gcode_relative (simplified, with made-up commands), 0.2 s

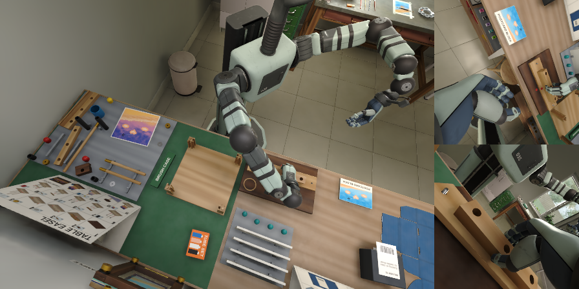R 477 -164 60, -16 23 -96, -64 71 28, 26, tips 13 19 104, 17 58 106, 3 57 105, -10 57 102. L 474 140 244, -32 -91 -28, -39 -14 91, 20, tips 12 -23 105, 18 -55 105, 4 -55 105, -10 -56 102. Base. Camera 526 -590 962, -33 26 -91, 55 83 3

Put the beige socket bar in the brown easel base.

T1 G91 G1 X0.3 Y0.0 Z-1.5 A-0.3 B0.1 C-0.3 S11.4
T2 G91 G1 X0.0 Y0.0 Z0.0 A0.0 B0.0 C0.0 S19.1
